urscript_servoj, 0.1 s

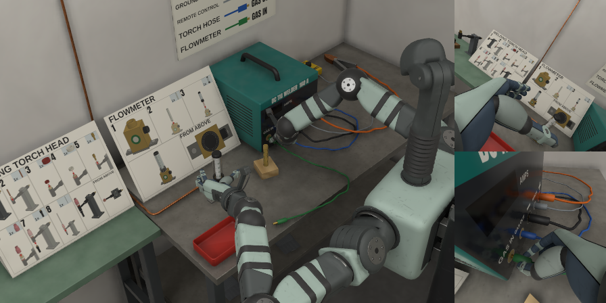R joints 114 3 32 82 62 3 109, 628 -219 64, 71 6 -70, -22 -93 -31, 3, tips 13 28 104, 13 49 106, 5 38 53, -8 36 47. L joints 148 83 46 139 29 26 22, 490 202 296, 51 -83 -23, -83 -54 12, 81, tips 13 10 103, 18 -89 104, 3 -89 105, -11 -90 102. Torso joints 723. Base. Camera -298 1012 1322, 52 -56 -65, -76 -65 -6
servoj([1.9912, 0.0466, 0.5603, 1.4236, 1.0786, 0.0546, 1.9031]) # right
rq_move(245) # right
set_thumb([0.013, 0.028, 0.104]) # right
set_index([0.013, 0.049, 0.106]) # right
set_middle([0.005, 0.038, 0.053]) # right
set_ring([-0.008, 0.036, 0.047]) # right
servoj([2.5892, 1.4555, 0.7967, 2.4200, 0.5139, 0.4458, 0.3771]) # left
rq_move(0) # left
set_thumb([0.013, 0.010, 0.103]) # left
set_index([0.018, -0.089, 0.104]) # left
set_middle([0.003, -0.089, 0.105]) # left
set_ring([-0.011, -0.090, 0.102]) # left
set_torso([0.723])
set_base([0.000, 0.000, 0.0000])

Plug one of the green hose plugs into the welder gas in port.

servoj([1.9685, 0.0252, 0.5612, 1.3648, 1.1000, 0.0248, 1.9188]) # right
rq_move(255) # right
set_thumb([0.018, 0.052, 0.094]) # right
set_index([0.018, 0.025, 0.094]) # right
servoj([2.5870, 1.4517, 0.7957, 2.4179, 0.5106, 0.4465, 0.3770]) # left
set_base([0.000, 0.000, -0.0001])
